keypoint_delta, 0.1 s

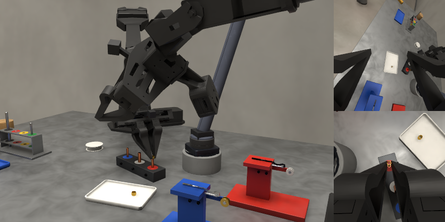R -38 263 714, 22 89 -40, -86 -2 -51, 7. L -88 94 483, -63 63 45, 22 -41 89, 66. Camera 321, 0 21 98, 100 1 0

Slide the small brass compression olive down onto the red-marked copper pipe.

R501505500495500493507500500 L500500500500500500500500500
